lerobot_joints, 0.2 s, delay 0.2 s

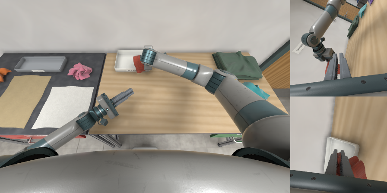R joints 57 16 -74 93 15 -81 162, 753 -14 935, 72 1 -69, -69 -1 -72, 10. L joints -4 45 -39 125 164 0 168, 464 80 967, 63 -78 0, -41 -33 -85, 7. Torso joints 802. Base. Head 0 60. Camera 122 2 1510, 50 0 -87, 0 -100 0
{"right_j1.pos": 56.9, "right_j2.pos": 15.8, "right_j3.pos": -74.2, "right_j4.pos": 93.1, "right_j5.pos": 14.6, "right_j6.pos": -80.7, "right_j7.pos": 161.7, "right_grip.pos": 8, "left_j1.pos": -4.1, "left_j2.pos": 45.2, "left_j3.pos": -39.2, "left_j4.pos": 125.3, "left_j5.pos": 163.7, "left_j6.pos": -0.2, "left_j7.pos": 168.1, "left_grip.pos": 6, "t1.pos": 801.5, "forward.pos": 0.0, "left.pos": 0.0, "turn_left.pos": 0.0, "pan.pos": 0.1, "tilt.pos": 59.9}

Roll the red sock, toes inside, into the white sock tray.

{"right_j1.pos": 54.4, "right_j2.pos": 9.3, "right_j3.pos": -66.8, "right_j4.pos": 80.1, "right_j5.pos": 9.7, "right_j6.pos": -73.9, "right_j7.pos": 153.9, "right_grip.pos": 3, "left_j1.pos": -4.1, "left_j2.pos": 45.2, "left_j3.pos": -39.2, "left_j4.pos": 125.4, "left_j5.pos": 163.7, "left_j6.pos": -0.2, "left_j7.pos": 168.1, "left_grip.pos": 7, "t1.pos": 801.2, "forward.pos": 0.1, "left.pos": -0.1, "turn_left.pos": 0.0, "pan.pos": 0.1, "tilt.pos": 59.8}
